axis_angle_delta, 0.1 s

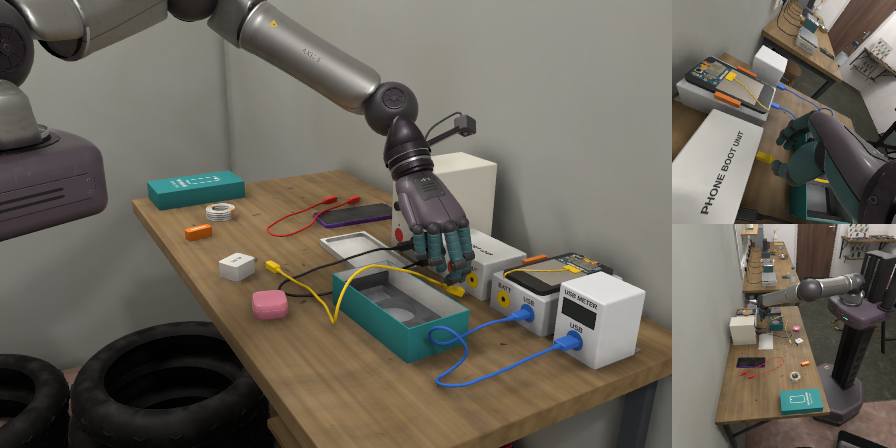R 480 -351 50, 11 -7 -99, -53 -85 0, 23, tips 15 28 124, 24 66 125, 7 66 125, -10 40 66, -22 39 59. Base. Camera -229 -730 408, 73 59 -35, 63 -78 0

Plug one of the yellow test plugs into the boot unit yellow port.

position: 0.5 -0.2 0.7; rotation: 0.28 0.51 0.81 6.0; gripper: 2.3; thumb: 0.0 0.0 0.0; index: 0.0 0.0 0.0; middle: 0.0 0.0 0.0; ring: 0.0 0.0 0.0; little: 0.0 0.0 0.0
